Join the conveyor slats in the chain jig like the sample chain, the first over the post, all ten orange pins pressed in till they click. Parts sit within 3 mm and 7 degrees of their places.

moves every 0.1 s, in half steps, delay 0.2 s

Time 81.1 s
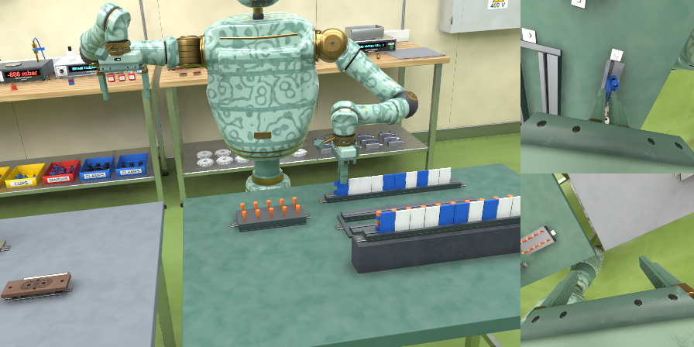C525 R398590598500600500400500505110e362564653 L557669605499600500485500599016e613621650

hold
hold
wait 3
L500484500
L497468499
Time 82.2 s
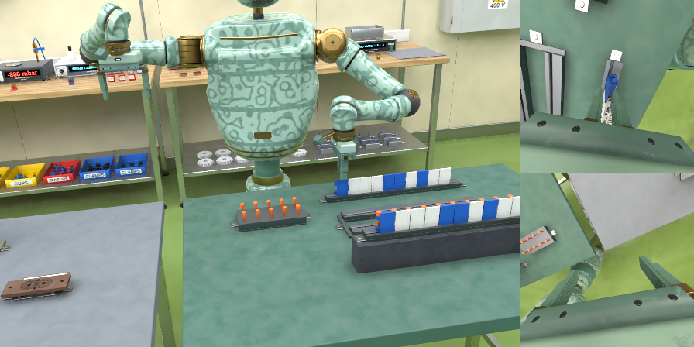C525 R399589598500600500400500505110e362564653 L554663604499600500480500598016e612619644

L425506466500402500500e439516438
L425506466500398500500e439510440
L425504466500398500500e437506445
L425504466498400501500e436504450
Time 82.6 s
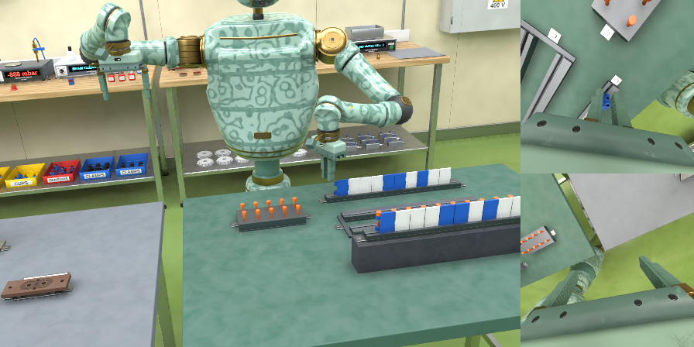C525 R398590598500600500400500505110e362564653 L538663596500600500424500565016e600622631

L425504466498402501500e436500454
L428506468498408501500e437500458
L442504473498436501500e447500469
L460502482499466503500e462502481
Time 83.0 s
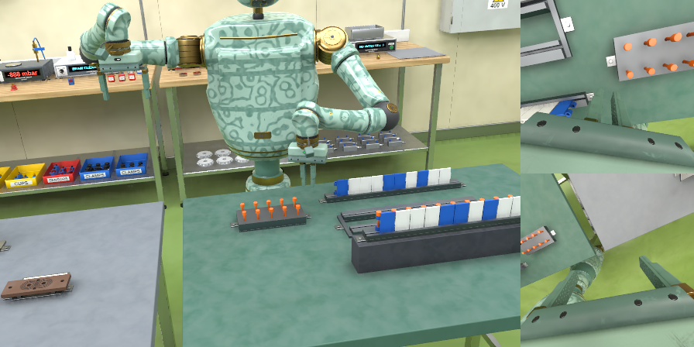C525 R398590598500600500400500505110e362564653 L522664589500600500400500500016e586622621

L480500490
hold
L501498502500500500500
L501498502
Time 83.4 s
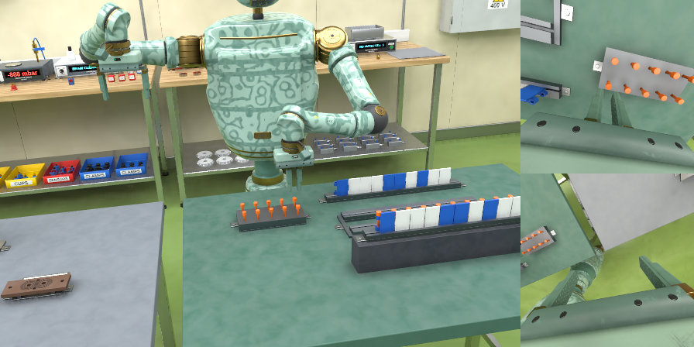C525 R398590598500600500400500505110e362564653 L517665586499600499401499485016e581622618

hold
L500502500500500500506
L499514503
L499528503498498501500
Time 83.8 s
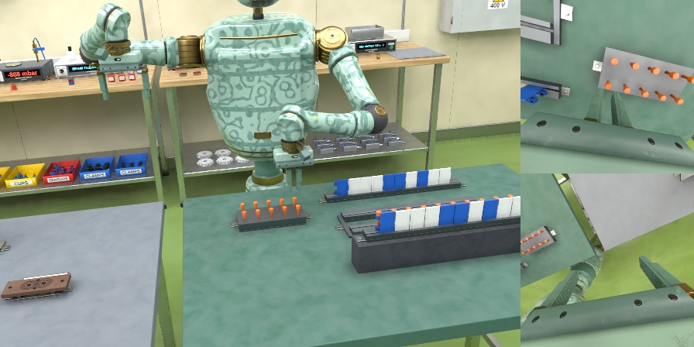C525 R398590598500600500400500505110e362564653 L517665586500600499401500485022e581622618

L499534503
L500532500
L500520500
L500508500500500500478
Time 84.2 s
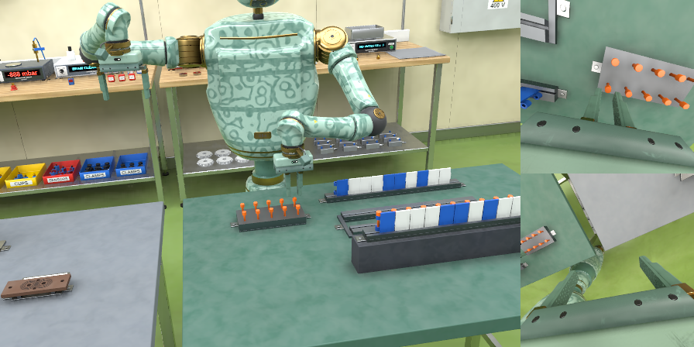C525 R398590598500600500400500505110e362564653 L517671587499600499401499484022e580625621

hold
hold
hold
L501496502
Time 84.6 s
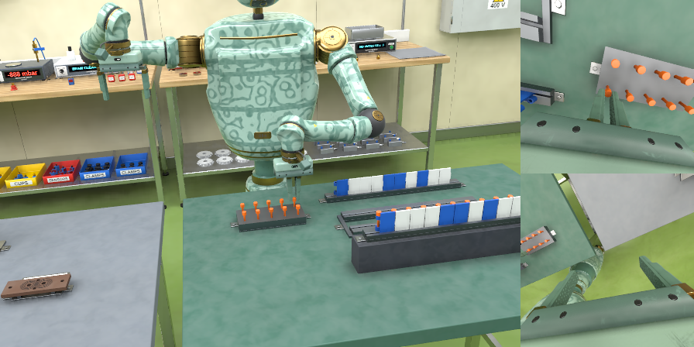C525 R398590598500600500400500505110e362564653 L517672587499600499401499484010e580626622

L501480502
L500460500
L502434499e508466474
L508418504e514454468
L530428509e535452480
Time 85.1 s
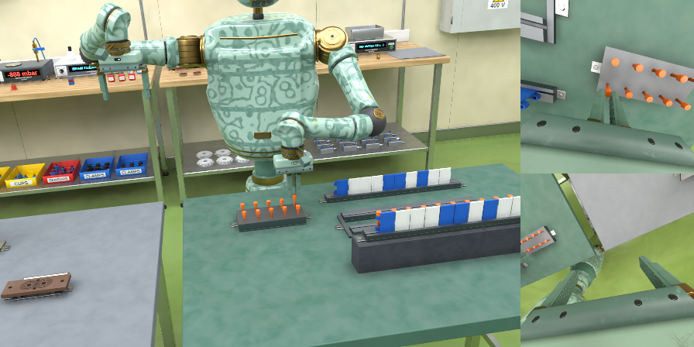C525 R398590598500600500400500505110e362564653 L517666587499600499401499484010e581622618

L561452517e560462503
L594476527e586476534
L617492534e602484563
L629500538e608482581
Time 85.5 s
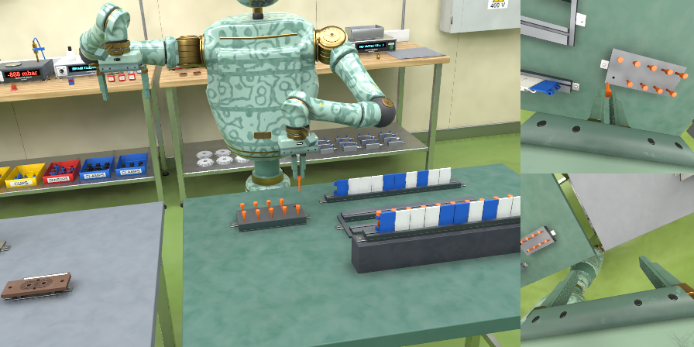C525 R398590598501600500400501505110e362564653 L528653590499600498401499484010e593614619

L632502540e606474593
L632502540e599462599
L634500539502500499500e593446606
L634500539
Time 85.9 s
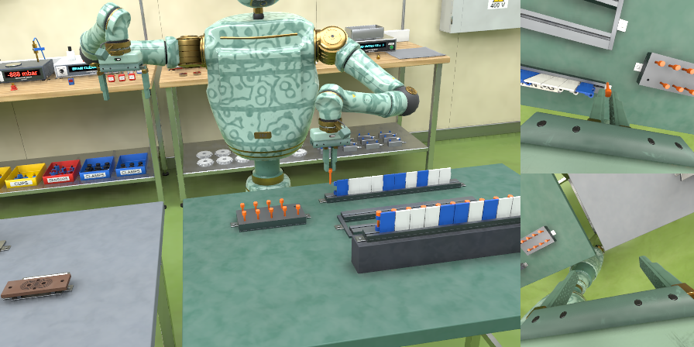C525 R398590598501600500400501505110e362564653 L552653597499600498401499484010e615609638

L632500540502500499500
L630502540
L632500540
L631498538
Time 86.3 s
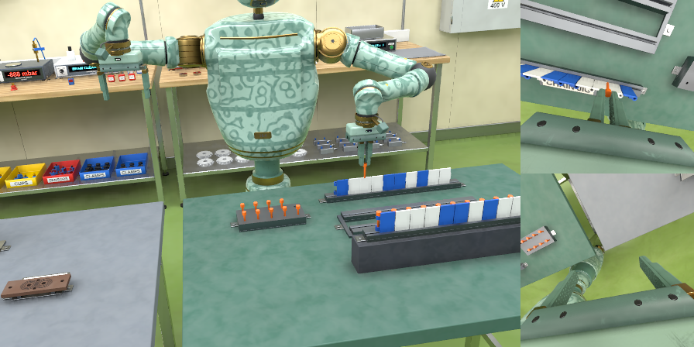C525 R399589598500600500400501505110e362564653 L583653606499600499401499484010e631588660

L632496535e495346540
L632496535
L631496538
L622500536
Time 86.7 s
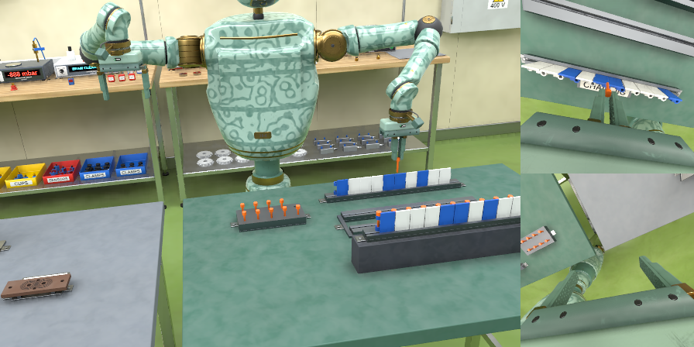C525 R398590598500600500400501505110e362564653 L611653614499600499401499485010e632556669

L610504532
L581512521
L550518510
L523514505
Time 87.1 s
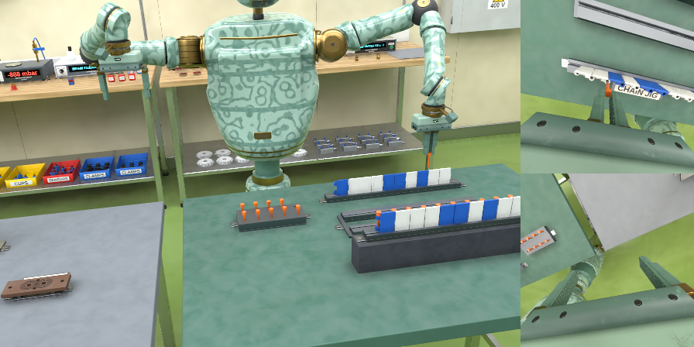C525 R399589598500600500400500505110e362564653 L633654620499600499401499485010e630550674

hold
hold
hold
hold
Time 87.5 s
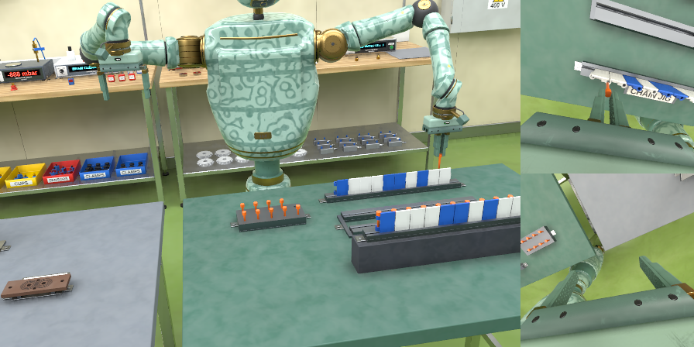C525 R398589598500600500400500505110e362564653 L636656621500600499401500485010e631551673

L498504501499500503500
L498510501499500504500
L498514501
L500518500
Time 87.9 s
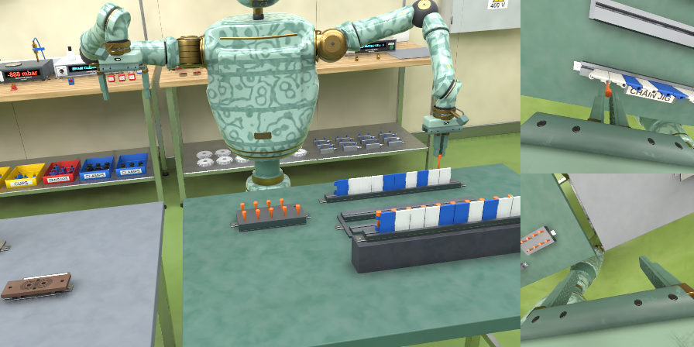C525 R398589598500600500400500505110e362564653 L636657621498600499401498485010e631552673

L500526500
L500532500
L500534500
L500536500
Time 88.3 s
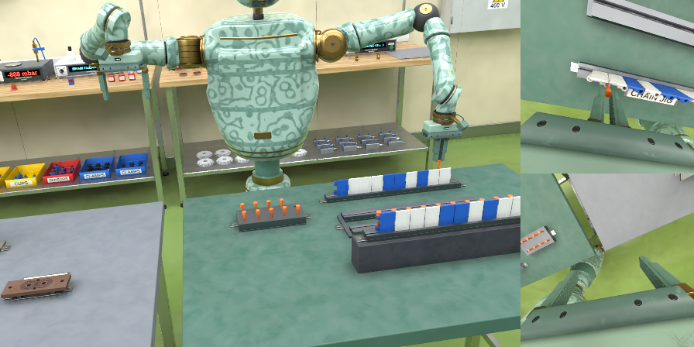C525 R398589598500600500400500505110e362564653 L636663620498600499401498485010e632556672

L500538500
L499546503
L501542502
L501530502
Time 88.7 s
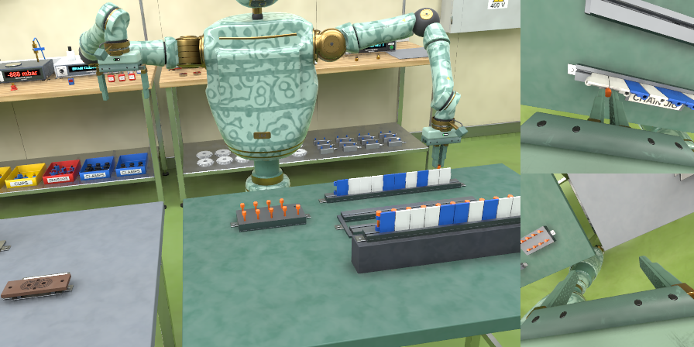C525 R398590598501600500400501505110e362564653 L636668620498600498401498485010e633560671

L499512503
L501502502
L501498502
L499498503500502500512
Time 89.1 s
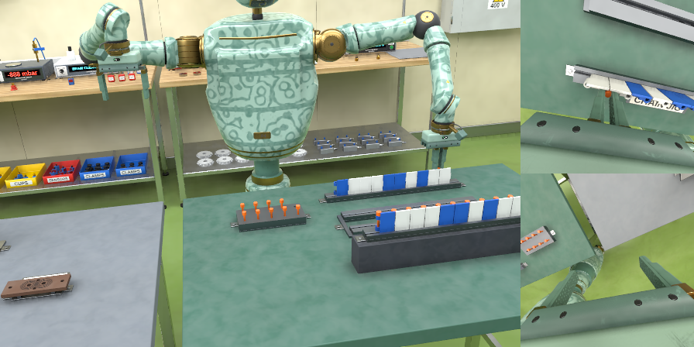C525 R399590598500600500400500505110e362564653 L636668620498600499401498485010e633560670

hold
L498498501500500500500
hold
hold
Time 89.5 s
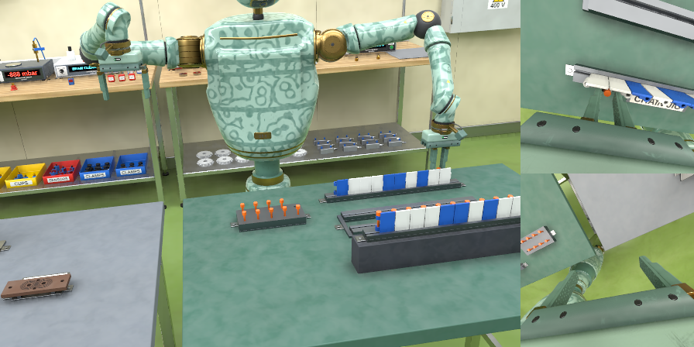C525 R398589598500600500400500505110e362564653 L636668621498600499401498486022e633560670

hold
hold
L500480500
L495466498
L473468490
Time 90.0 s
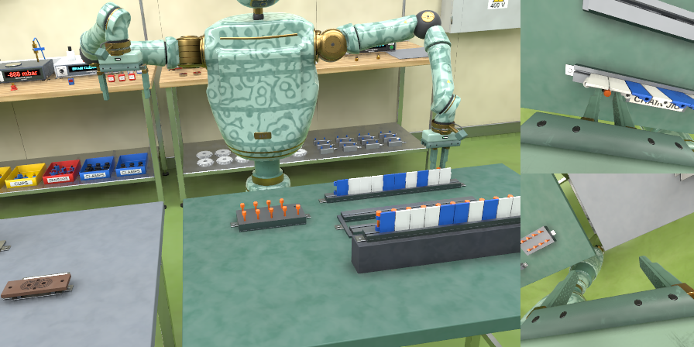C525 R398589598500600500400500505110e362564653 L636668621498600499401498486022e632559671

L444480479
L412492466
L388500456
L376504452
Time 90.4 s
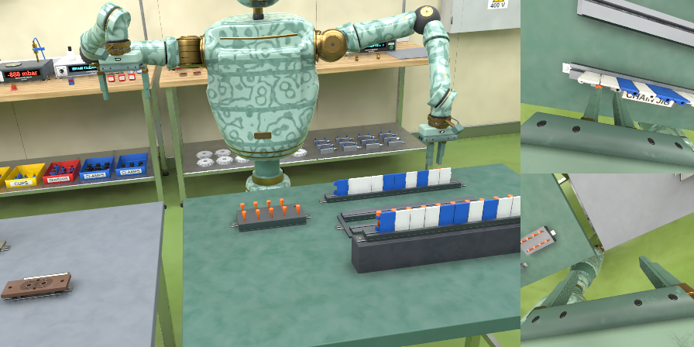C525 R398589598500600500400500505110e362564653 L628662617498600499401498486022e632558670

L373504450
L373504450500500500500
L372504448e481638451
L372504448499500498500e463636434
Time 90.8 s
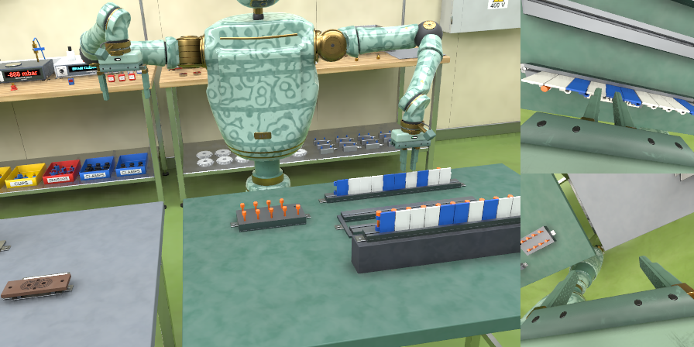C525 R398589598500600500400500505110e362564653 L602663607498600499401498486022e633579664

L371502449
L371504451
L373502450
L373504450499500498500
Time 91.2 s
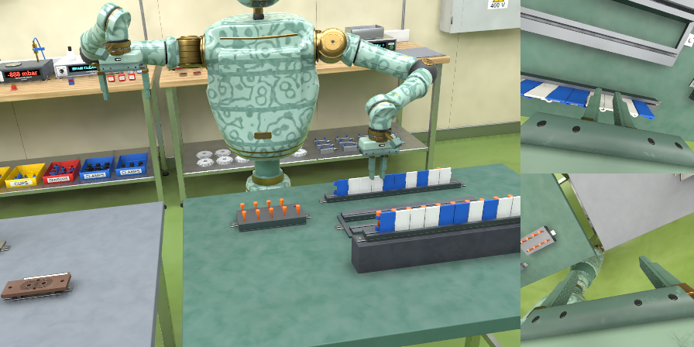C525 R398589598500600500400500505110e362564653 L572664595499600499401499485022e622605648

L372504453
L372502453
L374502452e392530425
L380504452e391524436
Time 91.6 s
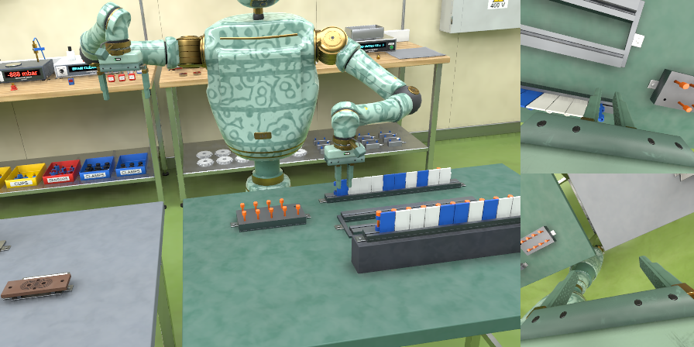C525 R398589598500600500400500505110e362564653 L545665584500600499401500485022e603616628

L388504458498498501500e397514446
L416502470e420508464
L445502481
L474502492
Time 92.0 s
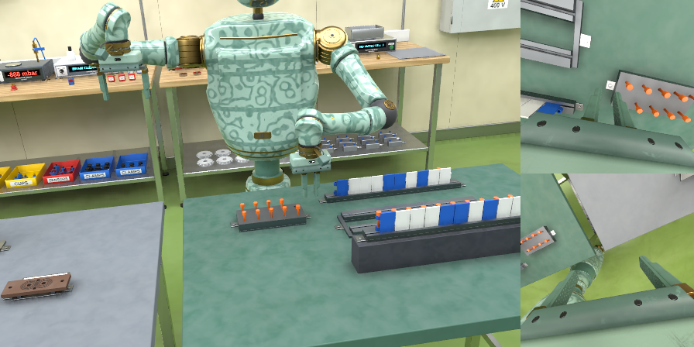C525 R398590598500600500400500505110e362564653 L523665576500600499401500484022e581619616

hold
hold
hold
hold
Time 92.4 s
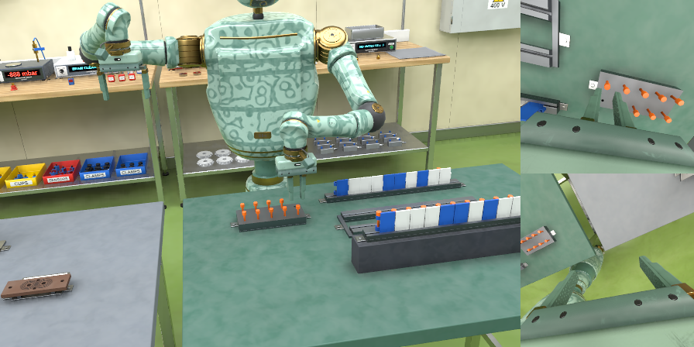C525 R398589598500600500400500505110e362564653 L518665574500600499401499484022e578619615

hold
L503502501
hold
hold
hold
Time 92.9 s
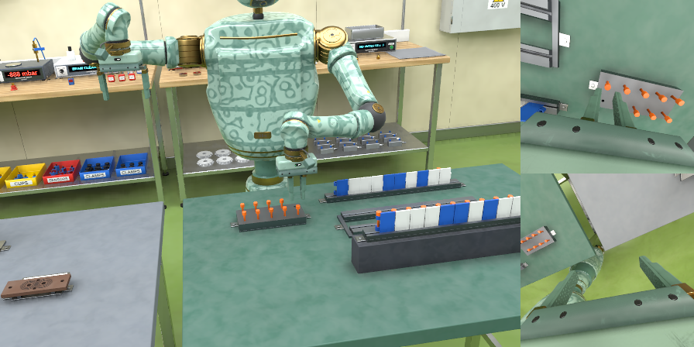C525 R398590598500600500400500505110e362564653 L519666574499600499401499484022e578619615

L500512500
L500524500
L501528502
L501524502
L500516500
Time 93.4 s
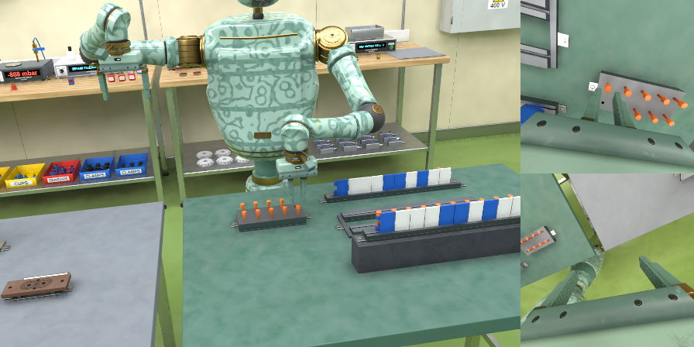C525 R398590598500600500400500505110e362564653 L519670574499600499401499484022e578621616

L498508501500500500478
hold
hold
hold
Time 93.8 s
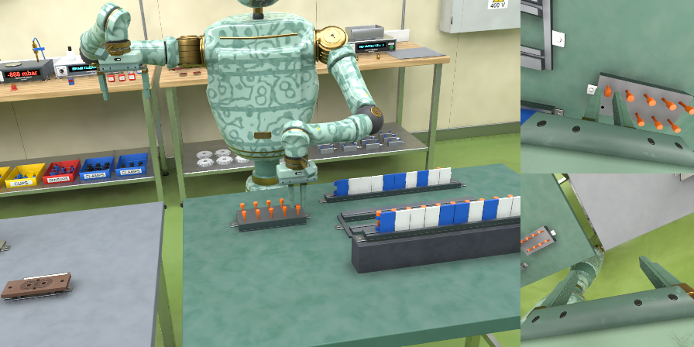C525 R398590598500600500400500505110e362564653 L518672574499600499401499484010e577622617

L503496501
L503480501
L502456499
L503430501
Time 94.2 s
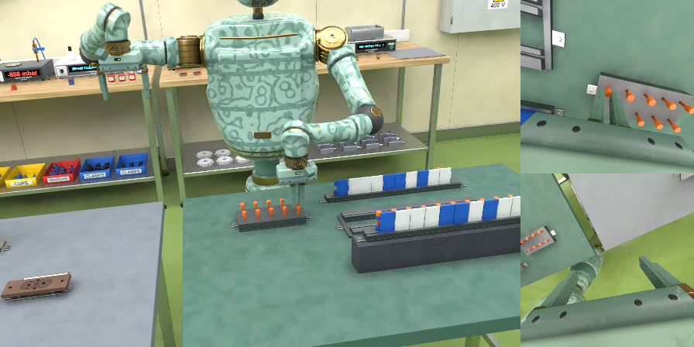C525 R398590598500600500400500505110e362564653 L519671574499600499401499484010e578621617

L510414505
L537430515
L567456530502502499500e567474515
L600480544e591488543
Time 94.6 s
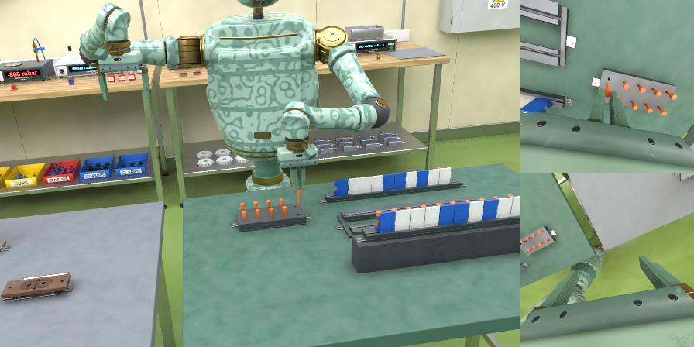C525 R398590598501600500400501505110e362564653 L522656575499600498401499484010e583613613

L622494553e609488566
L631500557e613482582
L634500558e608474594
L634500558
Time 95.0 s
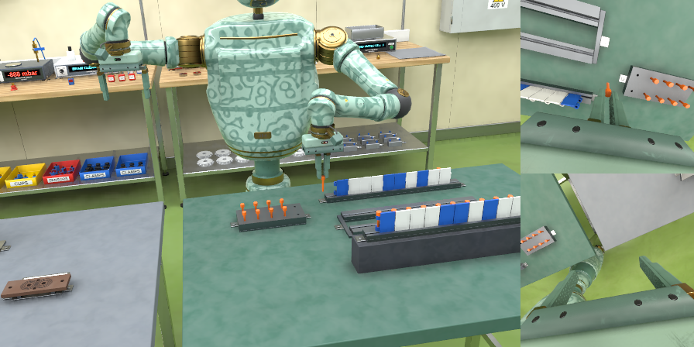C525 R399590598501600500400501505110e362564653 L545653585499600498401499485010e605610626

L636502557
L634502558502500499500
L634500558
L632500558502498499500
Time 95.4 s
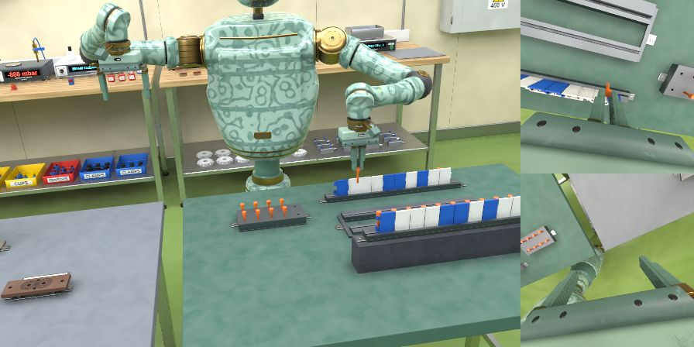C525 R398590598501600500400501505110e362564653 L573653597500600499401499485010e625599648

L631498557
L633498556
L631498555
L623498551
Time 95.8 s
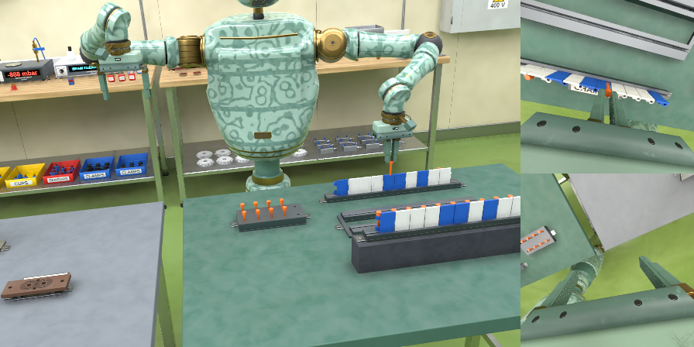C525 R398589598500600500400500505110e362564653 L601653609500600499401500485010e633568667

L613500546
L584508530
L555518517
L525514506
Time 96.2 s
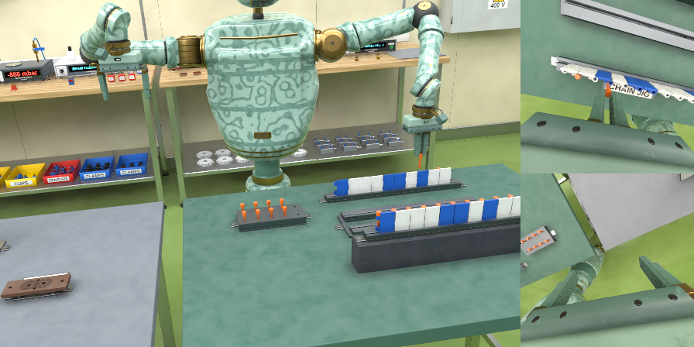C525 R398589598500600500400500505110e362564653 L624654618500600499401500485010e631552674

L507506502
hold
hold
hold
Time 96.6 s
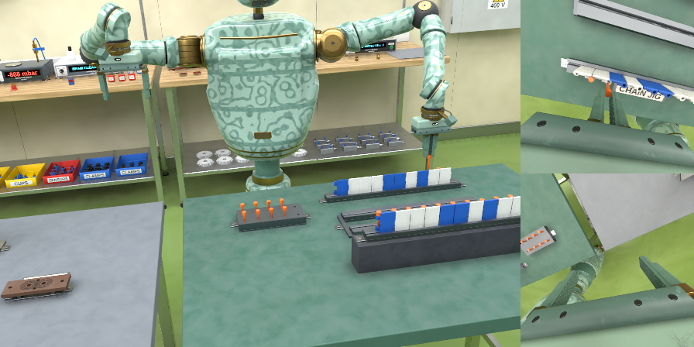C525 R398589598500600500400500505110e362564653 L627656619501600499401500485010e631553674

hold
hold
L497500499
hold
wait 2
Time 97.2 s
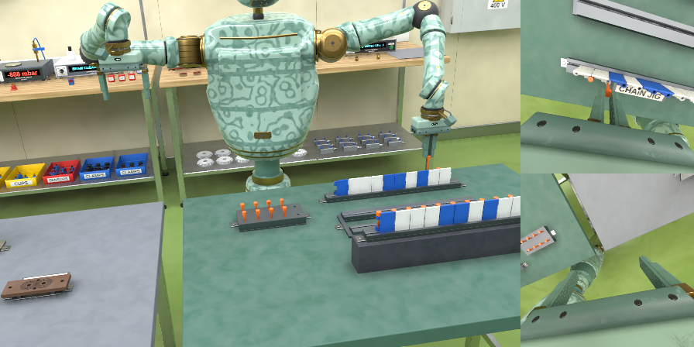C525 R398589598500600500400500505110e362564653 L627656619500600499401500485010e631553673

L501504502498502501500
L499510503496502501500
L499514503
L500518500
L500526500
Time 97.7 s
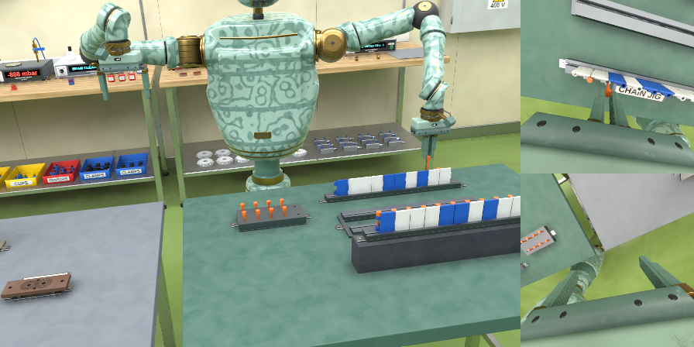C525 R398589598500600500400500505110e362564653 L626657619500600498401499486010e631554673

L500532500
L500534500
L501536502
L501538502
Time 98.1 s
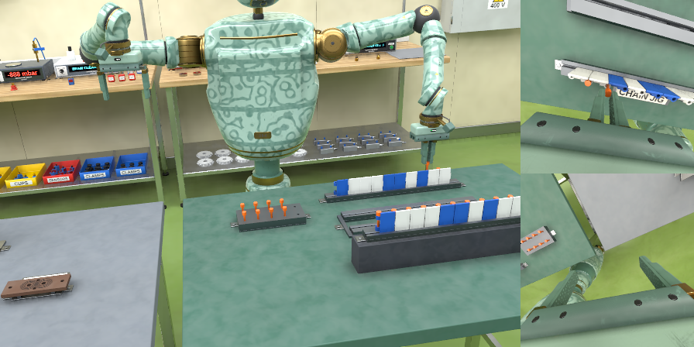C525 R398589598500600500400500505110e362564653 L626663619500600498401499486010e632558672

L501544502
L501536502
L501524502
L501512502
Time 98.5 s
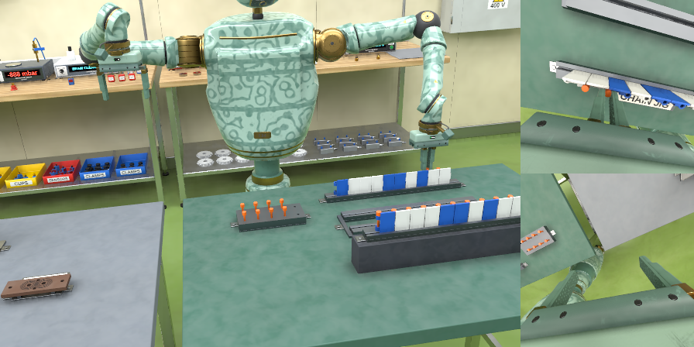C525 R398590598501600500400501505110e362564653 L627668619500600497401500486010e633562670

L501502502
L501498502
L501498502501500502512
L499498503500500500500
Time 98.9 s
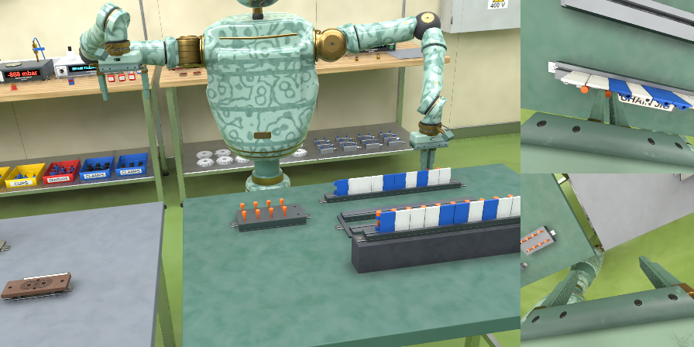C525 R399590598500600500400500505110e362564653 L627668619500600498401499486010e633561670

hold
hold
hold
hold
